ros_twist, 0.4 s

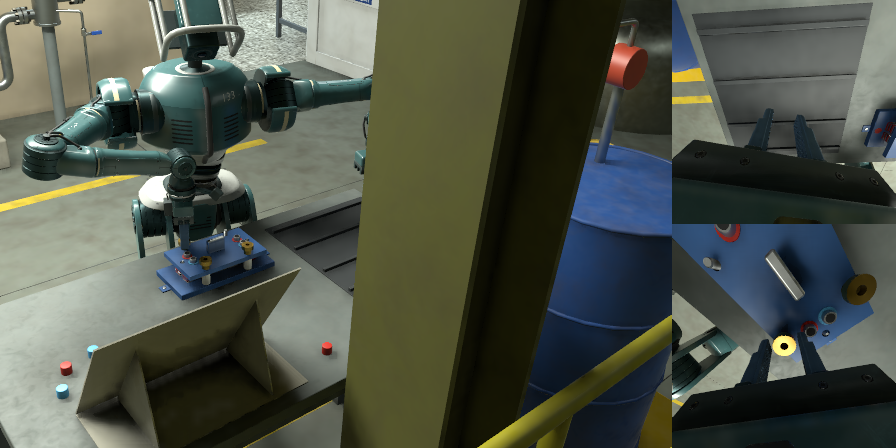R 294 -108 84, 1 0 -100, 98 -20 1, 37. L 358 382 168, -1 0 -100, -1 -100 0, 30. Base. Camera 1831 -435 1041, -78 38 -50, 40 91 6

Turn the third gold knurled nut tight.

right_twist: {linear: {x: -0.001, y: 0.000, z: 0.000}, angular: {x: 0.02, y: 0.00, z: -1.35}}
right_gripper: {position: 0.024}
left_twist: {linear: {x: 0.000, y: 0.000, z: 0.000}, angular: {x: 0.00, y: 0.00, z: 0.00}}
left_gripper: {position: 0.030}
cmd_vel: {linear: {x: 0.000, y: 0.000}, angular: {z: 0.000}}
